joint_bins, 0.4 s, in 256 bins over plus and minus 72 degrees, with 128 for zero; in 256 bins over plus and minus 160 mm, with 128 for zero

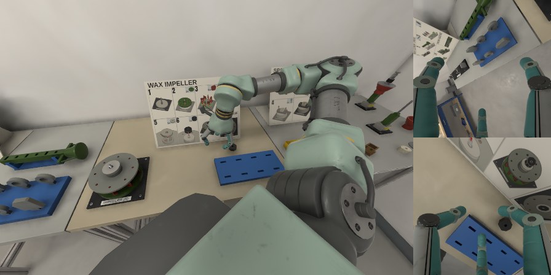R joints 122 73 -124 134 -120 92 -40, 367 -338 90, 14 1 -99, -30 -95 -6, 67, tips 0 -41 146, 36 20 146, -36 21 147. L joints 114 66 -86 133 -145 118 -104, 470 333 270, 63 17 -76, -42 -75 -51, 142, tips 0 82 147, 71 -41 147, -71 -41 147. Torso joints 301. Base. Head -40 46. Camera 86 -52 518, 54 -44 -72, -64 -77 0

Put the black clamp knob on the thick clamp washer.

125 139 128 118 124 138 88 120 128 128 128 128 128 128 128 128 128 128 128 128 128 128 128 128 255 128 128 128 128 128 128 128 128 128 129 128 128 128 128 128
